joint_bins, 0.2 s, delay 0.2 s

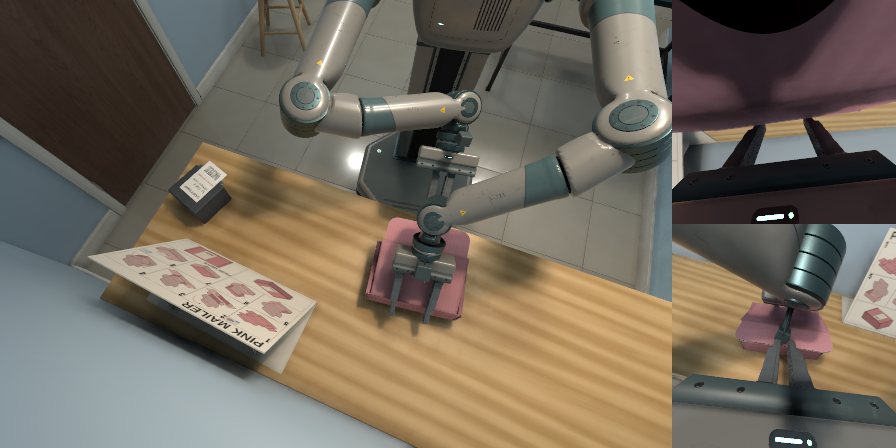R joints 81 14 -103 126 26 -105 111, 587 4 985, 79 -1 -62, -1 -100 0, 14. L joints 93 6 -123 80 47 -54 -80, 802 -5 904, 68 0 -74, 1 100 1, 70. Torso joints 755. Base. Camera 954 -107 1753, -37 -13 -92, -24 97 -5

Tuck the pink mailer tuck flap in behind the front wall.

126 129 125 119 124 137 127 28 128 128 128 129 128 128 129 139 128 128 128 128
